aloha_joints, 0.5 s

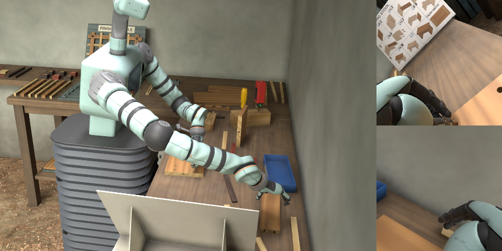R joints 68 58 -77 59 120 -30 17, 662 -313 65, 2 42 -91, 100 -4 0, 81, tips 13 -7 104, 18 87 105, 3 87 105. L joints 41 17 -51 106 68 -80 13, 363 -90 45, 1 -8 -100, -17 98 -8, 0, tips 13 -34 104, 18 -45 105, 3 -45 106. Torso joints 238. Base. Camera 549 -1581 893, -13 90 -41, 99 15 2
[0.717, 0.293, -0.897, 1.845, 1.183, -1.391, 0.220, 0.00, 0.013, -0.034, 0.104, 0.018, -0.045, 0.105, 0.003, -0.045, 0.106, 1.184, 1.011, -1.351, 1.023, 2.094, -0.521, 0.304, 1.00, 0.013, -0.007, 0.104, 0.018, 0.087, 0.105, 0.003, 0.087, 0.105, 0.238, 0.000, 0.000, 0.000]

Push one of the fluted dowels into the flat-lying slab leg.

[0.713, 0.292, -0.898, 1.840, 1.178, -1.383, 0.213, 0.00, 0.013, -0.032, 0.104, 0.018, -0.047, 0.104, 0.003, -0.048, 0.105, 1.183, 1.009, -1.350, 1.021, 2.096, -0.523, 0.302, 1.00, 0.013, -0.008, 0.104, 0.018, 0.087, 0.105, 0.003, 0.086, 0.105, 0.238, 0.000, 0.000, 0.000]
